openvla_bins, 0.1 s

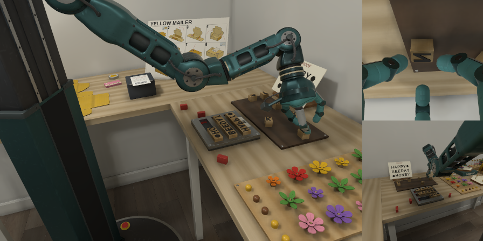R 367 7 760, 47 73 49, 30 -65 69, 39, tips 0 -29 153, 24 14 153, -24 14 153. Base. Camera 1317, -9 -87 -49

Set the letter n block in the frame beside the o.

129 131 130 128 127 126 67 128 128 128 128 128 128 128 128 128 128 128 128
